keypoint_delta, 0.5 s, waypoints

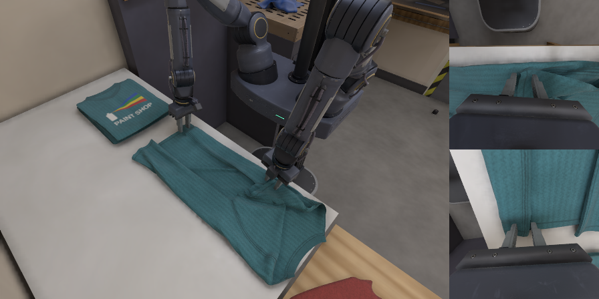R -162 734 769, -9 99 -9, -68 -12 -72, 29. L 165 733 501, -9 99 8, 64 12 -76, 32. Base. Camera 756, 0 75 66, 100 0 0

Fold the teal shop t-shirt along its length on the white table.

R501502501494499495505501507 L502503497494498509507501493 B500500500
